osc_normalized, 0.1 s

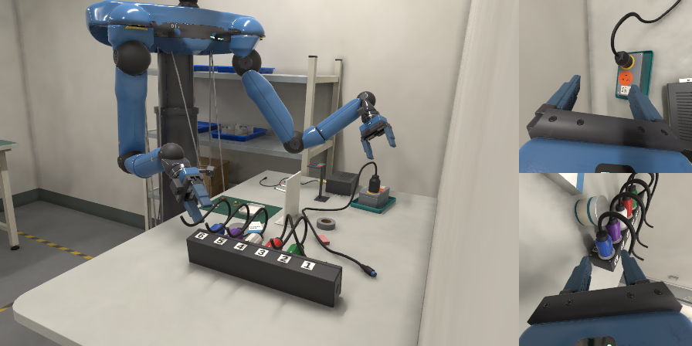R 525 -160 96, 86 8 -51, 50 14 86, 54. L 488 556 198, 65 -23 -72, -76 -23 -61, 87. Base. Camera 1399 -527 471, -82 51 -27, 52 85 4

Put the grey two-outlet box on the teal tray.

[0.045, 0.005, -0.035, 0.008, -0.011, 0.014, -0.09, 0.000, 0.000, 0.000, 0.000, 0.000, 0.000, -0.85, 0.000, 0.000, 0.000]
